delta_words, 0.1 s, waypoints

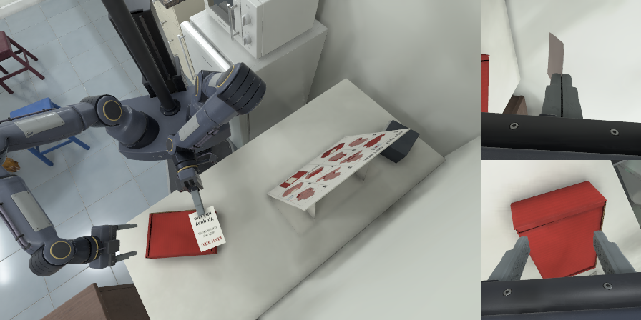R -393 780 83, 39 88 26, -2 -28 96, 75. L -159 699 153, 34 13 -93, 4 -99 -12, 0. Base. Camera 920, -6 91 41, 100 6 0

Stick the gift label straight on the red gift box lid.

R right 0 tipaway 0 L left 91 down 59 near 1 tipaway 8 cw 12 tipleft 2 B500499500
